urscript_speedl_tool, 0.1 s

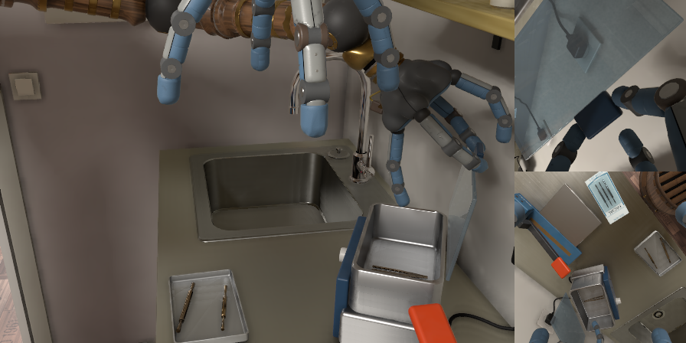R 24 140 521, 0 100 0, -19 0 98, 195, tips 0 -110 179, 109 0 179, 0 109 179, -109 0 179. L 334 321 775, 73 64 -25, 32 0 95, 47, tips 0 31 179, 138 0 162, 0 -36 180, -45 0 179. Camera 649, 0 41 91, 100 0 0

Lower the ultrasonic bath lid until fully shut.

speedl(in_tool([0.000, 0.000, 0.000, 0.00, 0.00, 0.00]), a=5) # right
rq_move(0) # right
set_thumb([0.000, 0.000, 0.000]) # right
set_index([0.000, 0.000, 0.000]) # right
set_middle([0.000, 0.000, 0.000]) # right
set_ring([0.000, 0.000, 0.000]) # right
speedl(in_tool([0.000, 0.000, 0.000, 0.00, 0.00, 0.00]), a=5) # left
rq_move(215) # left
set_thumb([0.000, 0.000, 0.000]) # left
set_index([0.000, 0.000, 0.000]) # left
set_middle([-0.001, 0.015, -0.009]) # left
set_ring([0.000, 0.000, 0.000]) # left
